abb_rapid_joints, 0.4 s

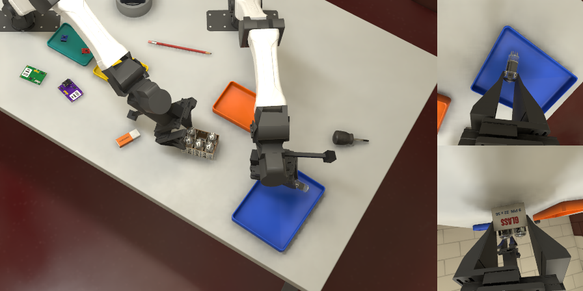R joints 45 40 82 11 69 -19, 435 137 32, 23 73 -64, -95 30 0, 55. L joints -3 51 47 75 101 -108, 571 398 60, 9 19 -98, 97 -25 4, 21. Camera 1240 139 1667, -43 4 -90, 3 100 4
T_ROB_R: MoveAbsJ [44.6,40.2,82.3,11.0,68.8,-18.9], vmax, fine, tool0;
T_ROB_R: g_MoveTo 54.8;
T_ROB_L: MoveAbsJ [-2.7,51.5,47.4,75.4,100.9,-107.8], vmax, fine, tool0;
T_ROB_L: g_MoveTo 21.3;

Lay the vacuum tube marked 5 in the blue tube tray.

T_ROB_R: g_MoveTo 53.6;
T_ROB_L: MoveAbsJ [-1.5,52.1,50.1,72.3,105.9,-107.9], vmax, fine, tool0;
T_ROB_L: g_MoveTo 20.0;
